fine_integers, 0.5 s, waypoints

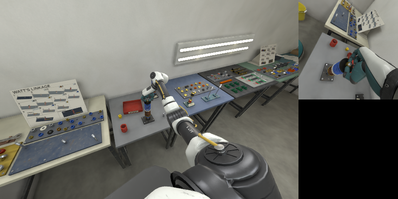R 559 -343 245, 0 0 -100, 45 89 0, 6, tips 19 32 106, 18 62 108, 6 44 64, -10 41 57, -22 41 52. Base. Head -32 43. Camera 63 -49 807, 62 -39 -68, -53 -85 0
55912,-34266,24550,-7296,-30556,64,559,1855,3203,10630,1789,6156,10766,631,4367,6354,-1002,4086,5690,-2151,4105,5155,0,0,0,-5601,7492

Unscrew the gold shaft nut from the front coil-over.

56029,-34218,24831,-2652,-31269,-21,0,1892,4281,10093,1975,5236,10263,630,4363,6346,-996,4221,5613,-2062,3981,5285,-3,69,12,-5583,7493
